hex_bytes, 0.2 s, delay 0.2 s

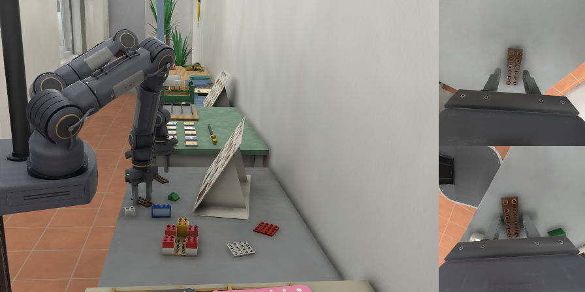R -249 605 1326, 0 100 0, 68 0 73, 46. L -217 581 1555, 0 100 0, -77 0 -63, 46. Base. Camera 619, 1 29 96, 100 -4 0

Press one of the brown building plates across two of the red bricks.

7FF7FE808800800800F8A800800800800800800944800800800
